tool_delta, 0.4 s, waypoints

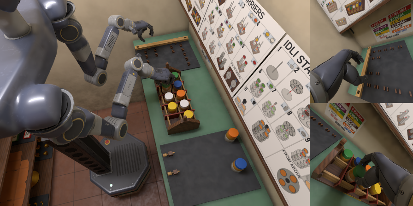R 7 814 632, 20 98 -3, 96 -19 22, 40, tips 16 20 124, 24 75 125, 6 75 125, -10 43 56, -22 42 51. L -94 753 945, 25 96 10, -72 25 -65, 45, tips 15 -17 124, 24 -77 125, 6 -77 125, -10 -41 66, -22 -39 59. Base. Camera 944, -5 85 52, 100 6 0

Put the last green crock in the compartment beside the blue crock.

R502494529500500500485t501512498i499494499m500493498r500500500l500500500 L500500500500500500501t500500500i500500500m500500500r500500500l500500500 B500500500
